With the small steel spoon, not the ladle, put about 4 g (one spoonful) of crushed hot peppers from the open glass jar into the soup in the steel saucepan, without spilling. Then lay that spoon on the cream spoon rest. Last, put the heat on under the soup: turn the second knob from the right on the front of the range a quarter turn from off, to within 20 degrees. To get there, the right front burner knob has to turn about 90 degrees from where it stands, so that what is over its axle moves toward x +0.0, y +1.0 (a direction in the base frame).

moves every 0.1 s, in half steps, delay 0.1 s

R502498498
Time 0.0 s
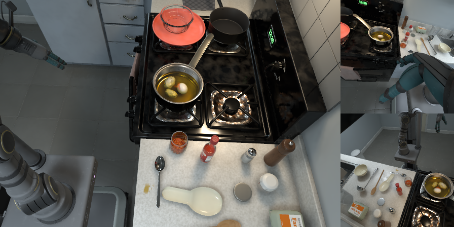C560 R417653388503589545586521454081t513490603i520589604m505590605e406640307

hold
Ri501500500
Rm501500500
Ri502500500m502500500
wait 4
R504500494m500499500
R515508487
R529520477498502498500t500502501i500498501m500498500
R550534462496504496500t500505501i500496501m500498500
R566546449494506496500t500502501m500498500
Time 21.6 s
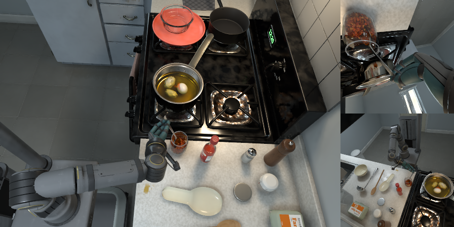C560 R511694353553507584435568535000t513534604i520546606m506545605e427657287

R480506511479500467500
R475502515479500469500
R471500519477500469500
R469500521477500467500
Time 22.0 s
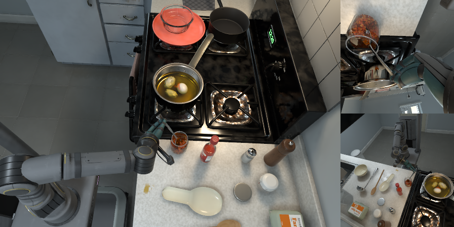C560 R508696355555507583450583526000t513534604i520546606m506545605e418655295

R469502519477500467500e432508559
R469502519479500467500
R471498517481500469500
R471494517481500469500
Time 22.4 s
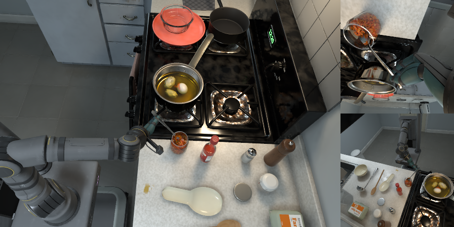C560 R503696359556508582468594513000t513534604i520546606m506545605e406656306

R475496515481500471500
R477500513481500471500e449518520
R484512509481500471500e458512500
R490520506481500471500e466506489
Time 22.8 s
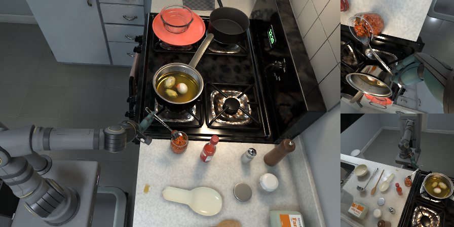C560 R498696362558507581485599502000t513534604i520546606m506545605e395660313

R494528504481500471500e472506493
R496530502479500471500e474506493
R494532502479500471500e476506495
R494530502481500471500e480504489
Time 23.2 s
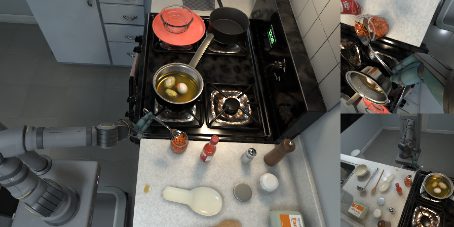C560 R496700363559506581503600491000t513534604i520546606m506545605e390661312

R496526502485500475500e484504491
R498520500489500482500
R500510500492500490500
R500504498
